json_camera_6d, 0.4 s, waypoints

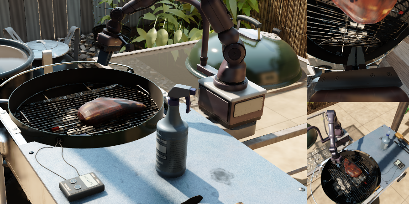R -185 -151 1825, -32 90 30, -47 12 -88, 2. Camera 1641, 2 -90 -44
{"arm": {"position": [-0.185, -0.151, 1.825], "rotation": [0.825, 0.419, -0.379, -0.465, 0.122, -0.877], "gripper": 0.002}}

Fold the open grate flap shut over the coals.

{"arm": {"position": [-0.226, -0.103, 1.793], "rotation": [0.926, 0.262, 0.271, 0.147, 0.413, -0.899], "gripper": 0.006}}
